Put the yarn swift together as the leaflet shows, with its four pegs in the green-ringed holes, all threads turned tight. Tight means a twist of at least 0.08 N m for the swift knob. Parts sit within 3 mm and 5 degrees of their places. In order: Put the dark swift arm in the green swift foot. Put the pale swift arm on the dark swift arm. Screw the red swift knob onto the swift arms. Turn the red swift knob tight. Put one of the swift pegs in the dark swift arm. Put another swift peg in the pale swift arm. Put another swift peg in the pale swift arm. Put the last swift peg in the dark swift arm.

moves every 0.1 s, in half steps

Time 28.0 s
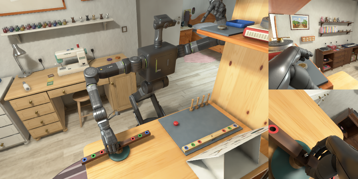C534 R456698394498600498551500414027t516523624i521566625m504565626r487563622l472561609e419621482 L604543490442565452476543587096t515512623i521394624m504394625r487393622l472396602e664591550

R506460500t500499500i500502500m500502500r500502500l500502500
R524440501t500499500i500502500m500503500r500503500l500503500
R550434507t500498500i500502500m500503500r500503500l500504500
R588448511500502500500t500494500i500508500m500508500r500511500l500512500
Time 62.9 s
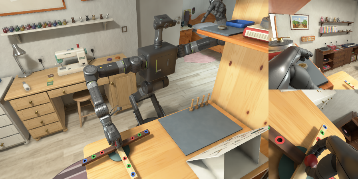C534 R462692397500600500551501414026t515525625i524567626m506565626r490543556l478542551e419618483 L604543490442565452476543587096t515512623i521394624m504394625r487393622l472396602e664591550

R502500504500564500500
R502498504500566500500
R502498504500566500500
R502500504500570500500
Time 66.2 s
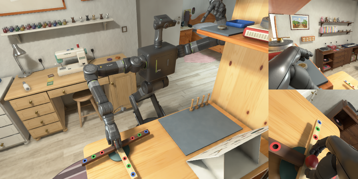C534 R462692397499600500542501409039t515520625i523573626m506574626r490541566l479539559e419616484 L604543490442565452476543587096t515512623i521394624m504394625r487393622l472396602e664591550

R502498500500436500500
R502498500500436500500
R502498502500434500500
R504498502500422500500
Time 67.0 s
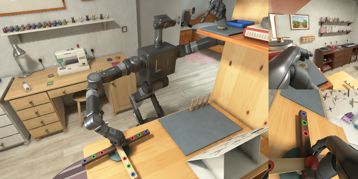C534 R463692398500600500600500504039t515520625i523573626m506574626r490541566l479539559e428625468 L604543490442565452476543587096t515512623i521394624m504394625r487393622l472396602e664591550

R502496502500380500500
R500500504500378502500
R500500504500378502500
R500498502502404502500
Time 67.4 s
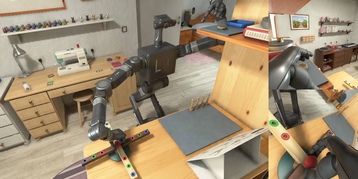C534 R463692398502600499564499577039t515520625i523573626m506574626r490541566l479539559e445630452 L605543490442565452476543587096t515512623i521394624m504394625r487393622l472396602e664591550

R500498502502450504500
R498498504500484504500
R498498504
hold
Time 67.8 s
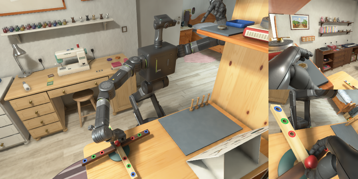C534 R463692398501600500553500585039t515520625i523573626m506574626r490541566l479539559e450631449 L604543490442565452476543587096t515512623i521394624m504394625r487393622l472396602e664591550

Rt500504500i500496500m500497500
Rt500506500i500494500m500494500
R502498502500502500500t500503500i500494500
Rt500501500i500495500m500494500
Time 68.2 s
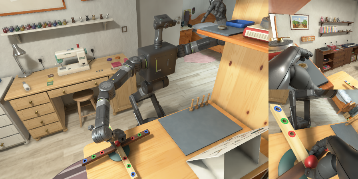C534 R463692398500600500554500584031t515522625i523567626m506568626r490541566l479539559e450631449 L604543490442565452476543587096t515512623i521394624m504394625r487393622l472396602e664591550

R502498504500502500500t500506498i500498499m500499499r500500499
Rt501511498i500497499m500498499r500500498l500500498
R502496502500510500500t501515497i499496499m500497498r500500497l501500497
R502496502500546500500t501516496i499495498m500496498r500500497e469492520
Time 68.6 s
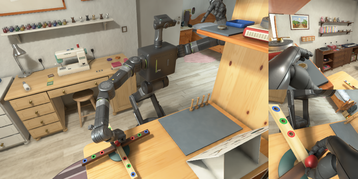C534 R463692398500600500559500581027t515523625i523566625m506566624r490541564l479539557e449631449 L604543490442565452476543587096t515512623i521394624m504394625r487393622l472396602e664591550

R502496502500586500500t501516496r500500497l501501497
R504496502500612500500i499494498r500500497
R504496502500620500500r500500497l500500498
R504496502498622498500r500500497l500500498
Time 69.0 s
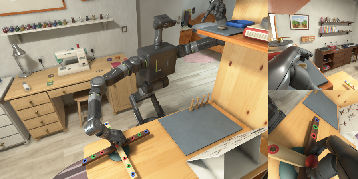C534 R462692397499600500598501519027t514524624i523566625m506566624r490541560l479540554e435628460 L604543490442565452476543587096t515512623i521394624m504394625r487393622l472396602e664591550

R504494500498622498500t503514497l500500498
R504494500498614498500r500501497l500501498
R502496500500606498500
R502496500498594498500
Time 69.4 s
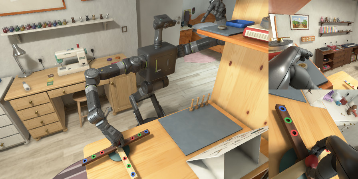C534 R462692397499600501584501445027t514525624i523566625m506566624r490541557l479541552e422621477 L604543490442565452476543587096t515512623i521394624m504394625r487393622l472396602e664591550

R502496500498580500500r499501499l500501499
R504496500498568500500e484486529
R504496500500564500500
R504496500500562498500
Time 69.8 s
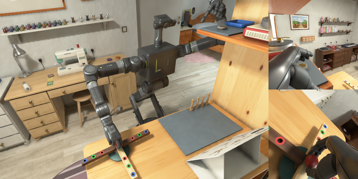C534 R462692397499600501554501416027t514525624i524566625m506567624r490542556l478542551e419617483 L604543490442565452476543587096t515512623i521394624m504394625r487393622l472396602e664591550

R502496500498562500500
R504496500498562500500
R504496500500564500500
R502498500500574500500
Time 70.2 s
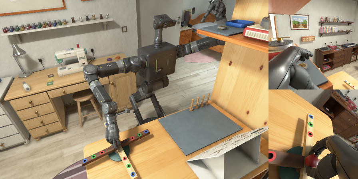C534 R462692397500600501507501400027t514525624i524567625m506567624r490542556l478542551e419617483 L604543490442565452476543587096t515512623i521394624m504394625r487393622l472396602e664591550

R502496500500586502500
R502496500498598502500
R500496500500610502500
R500496500500618500500
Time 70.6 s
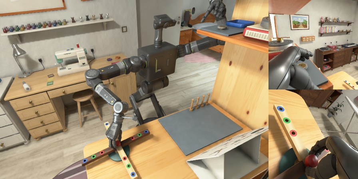C534 R462692397501600500441501419027t515525624i524567625m506567624r490542556l478542551e423621475 L604543490442565452476543587096t515512623i521394624m504394625r487393622l472396602e664591550

R500496500500622502500
R500496502500622502500e564540424
R500496502502620502500
R500496502502600502500
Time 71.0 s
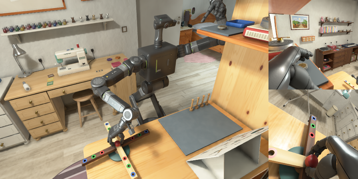C534 R462692397501600500402501479027t515525624i524566625m506566624r490542556l478542551e435629461 L605543490442565452476543587096t515512623i521394624m504394625r487393622l472396602e664591550

R500496502502558502500
hold
hold
Rt503511498i499494499r500501499
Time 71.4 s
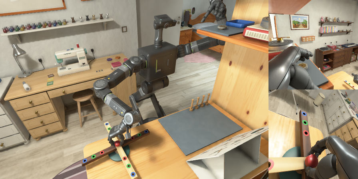C534 R462692397500600500400500504027t515525624i524566625m506566624r490542556l478542551e439632457 L605543490442565452476543587096t515512623i521394624m504394625r487393622l472396602e664591550

R500496502500498500500t501504500i500498500m500499500
Rt499500500i500501500m500501500r500499500
R500496502500490500500t499499500m500502500r500499500
R500498500500454500500t500499500i500502500m500502500
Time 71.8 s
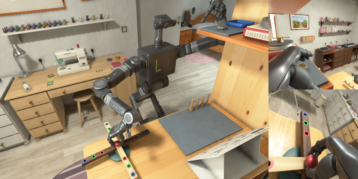C534 R462692397500600500400500499031t514522625i524568625m506568624r490542556l478542551e439632457 L605543490442565452476543587096t515512623i521394624m504394625r487393622l472396602e664591550

R500498500500414500500t500498500i500503500m500503500
R502498502500390500500t500498499i500503500
R502496502500384500500t500498499m500502500
R502498502500382500500i500501500
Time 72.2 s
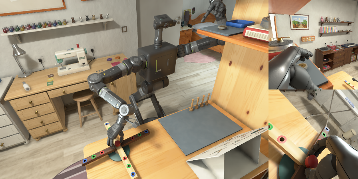C534 R462692397499600500427500432036t515520624i524571625m506571624r490542556l478542551e428626468 L604543490442565452476543587096t515512623i521394624m504394625r487393622l472396602e664591550

R504498502500382500500t500499500i500502500m500501500r500499502l500498504
R504498502500386498500t500501500m500502500r500499506l500499503
R506496502500392498500l501499506e469470554
R504496500500406498500m500501501l501499504
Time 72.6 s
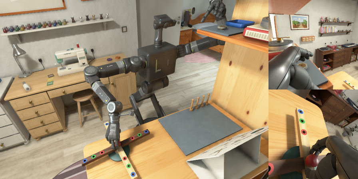C534 R462692397499600501495501400037t515520624i524572625m506573625r490541562l479540556e420618481 L604543490442565452476543587096t515512623i521394624m504394625r487393622l472396602e664591550

R504496498498422498500r500500502l501499504
R502498500498432498500r500500502l500500502
R502498500498436498500r500500502l500500502
R502496500498438500500r500500502
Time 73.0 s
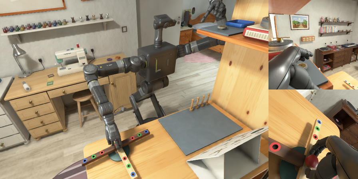C534 R462692397500600500541500409037t515521624i524573625m506573625r490541564l479539559e419616484 L604543490442565452476543587096t515512623i521394624m504394625r487393622l472396602e664591550

R502498500500440500500r500500502
R502498500500440500500
R504498500500434500500
R504496502500424500500
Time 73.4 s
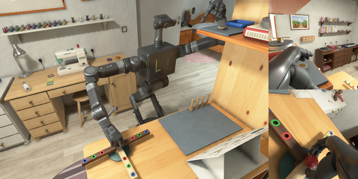C534 R462692397499600500576501435037t515521624i524573625m506573625r490541566l479539560e420618481 L604543490442565452476543587096t515512623i521394624m504394625r487393622l472396602e664591550

R504496502500414498500
R504498502500402498500
R504498500500392500500
R504498502498386500500
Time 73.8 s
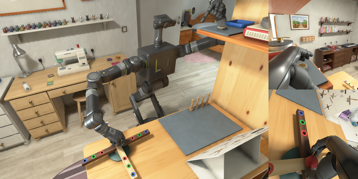C534 R463692397500600500600500499037t515521624i524573625m506573625r490541566l479539560e427624470 L604543490442565452476543587096t515512623i521394624m504394625r487393622l472396602e664591550

R502498502500382500500e581532414
R502500504500382502500
R502498502500382504500
R500498504502412502500
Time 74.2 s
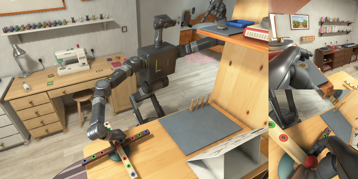C534 R463692398501600499570500571038t515520624i524573625m506573625r490541566l479539560e443630453 L605543490442565452476543587096t515512623i521394624m504394625r487393622l472396602e664591550

R502496502502456502500
hold
Rt501501501
R500498502500500502500
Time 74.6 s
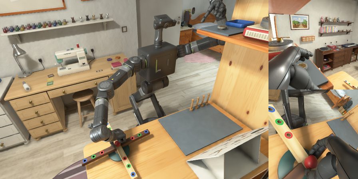C534 R463692398501600500562499578038t515520625i524573625m506573625r490541566l479539560e448631450 L604543490442565452476543587096t515512623i521394624m504394625r487393622l472396602e664591550

R500498502t500503500i500497500m500496500
Rt500507500i500496500m500495500
Rt500502500i500496501m500495500
R502498502500502500500i500496500m500495500
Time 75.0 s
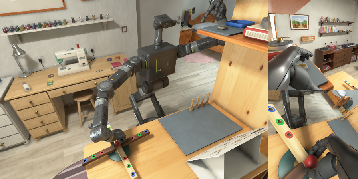C534 R463692398500600500562500578032t515522625i524569626m506568625r490541566l479539560e448631450 L604543490442565452476543587096t515512623i521394624m504394625r487393622l472396602e664591550

Rt500504499i500499500m500499500
Rt500509498i500499499m500499499r500500499l500500499
R500496502500512500500t501514497i499497499m500497498r500500497l500500497
R502496502500548500500t501518496i499494499m500495498l501500497
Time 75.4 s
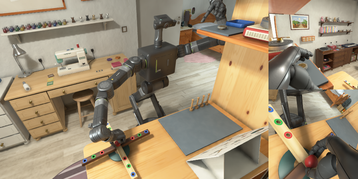C534 R463692397500600500567500574028t515524624i523567625m506566625r490541564l478539558e447631450 L604543490442565452476543587096t515512623i521394624m504394625r487393622l472396602e664591550

R504496502500586500500r500500497e433486550
R502496504500608500500m500495498r500500497l501501498
R502496504500612500500i499495498l501501498
R502496502498614500500t503516496r500500497l500500498
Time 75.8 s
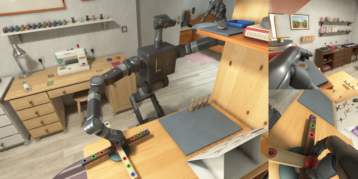C534 R462692397499600500599501511027t513524624i523566625m506566624r490541561l479540555e433627462 L604543490442565452476543587096t515512623i521394624m504394625r487393622l472396602e664591550

R502496502498614500500t504516496l500500498
R502496502498608498500r500501497l500500498
R502496502498598498500
R504496502500586498500t504515497i500494499r500501498l500501498
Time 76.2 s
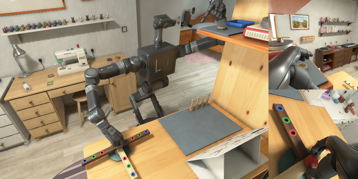C534 R462692397499600500582501443027t513525624i523567625m506566624r490541558l479540553e422620477 L604543490442565452476543587096t515512623i521394624m504394625r487393622l472396602e664591550

R504496502500574498500
R504496500498566500500
R504496500498562500500r499501499l500501499e491492518
R504496502500562500500
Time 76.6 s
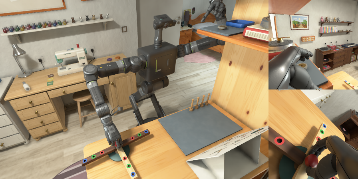C534 R462692397500600500548501412027t514525624i524567625m506566624r490542556l478542551e419617483 L604543490442565452476543587096t515512623i521394624m504394625r487393622l472396602e664591550

R504496500500562500500
R504498500500562500500
R504498500498564500500
R504498500498576500500
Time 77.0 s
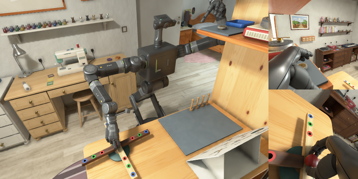C534 R462693397500600500506500400026t514526624i524568625m507566625r489542556l478542551e419617483 L604543490442565452476543587096t515512623i521394624m504394625r487393622l472396602e664591550

R504496500498586500500
R502496498500598500500
R502496498500608502500
R502496500500614502500
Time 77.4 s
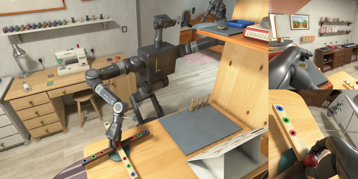C534 R462692397500600500441501420027t515525625i524568625m507566625r489542556l478542551e423622475 L604543490442565452476543587096t515512623i521394624m504394625r487393622l472396602e664591550

R502498500500614502500
R500496500500614502500e562536425
R500496500500614502500
R500496500500586502500
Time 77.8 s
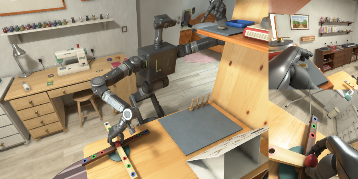C534 R462692398501600500403501475027t515525625i524567625m507566624r489542556l478542551e434629461 L605543490442565452476543587096t515512623i521394624m504394625r487393622l472396602e664591550

R500496500500542502500
hold
hold
hold
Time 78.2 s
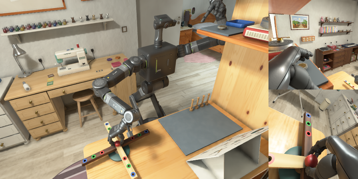C534 R462692398500600500400500493027t515525625i524567625m507566625r489542556l478542551e438631458 L605543490442565452476543587096t515512623i521394624m504394625r487393622l472396602e664591550

Rt502510498i499495499m500496499
R500496500500500500500t501502500i500499500m500499500
Rt500499500i500501500m500501500
R500498500500492500500t500499500i500502500m500501500
R500498500500456500500t500499500i500502500m500502500
R500498500500416500500t500498500i500503500m500503500
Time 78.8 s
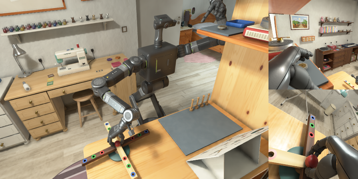C534 R462692397500600501403500475032t515522625i524570625m507568625r489542556l478542551e436630460 L605543490442565452476543587096t515512623i521394624m504394625r487393622l472396602e664591550

R500496500500392500500t500496500i500503500m500504500
R502496502498386500500
R502498502498386500500
R504498502500386498500t500500499i500501500m500501500r500498503l500500503
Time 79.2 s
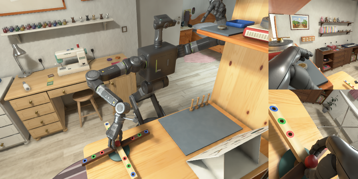C534 R462692397499600500449500414038t514519625i524572625m507572625r489542556l478542551e424623473 L604543490442565452476543587096t515512623i521394624m504394625r487393622l472396602e664591550

R504498500500394498500r500498506l501498505
R504498500500402498500t501501500m500501500l501497504
R504498500498414498500l501498504
R502496500498426498500r500500502l500499504
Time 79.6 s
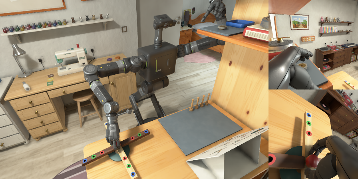C534 R462693397500600501506501400038t515520625i524573625m507573625r490540562l479539556e419617482 L604543490442565452476543587096t515512623i521394624m504394625r487393622l472396602e664591550

R502496500498434500500r500500502l500500503
R502496500498438500500r500500502
R502496500500438500500r500500502
R502498500500440500500r500500502
